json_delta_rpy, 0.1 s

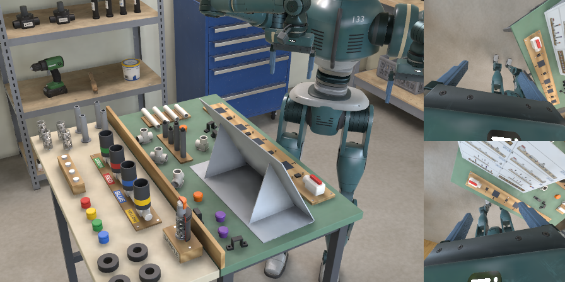R 401 -110 398, 0 0 -100, -4 -100 0, 101. L 383 243 344, 0 0 -100, 0 -100 0, 110. Base. Camera 1798 52 997, -82 -24 -52, -29 96 1

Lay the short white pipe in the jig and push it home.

{"right": {"position": {"x": -8.4, "y": -22.1, "z": -12.3}, "rotation": {"roll": 0.0, "pitch": 0.0, "yaw": -4.5}, "grip": 0.60}}
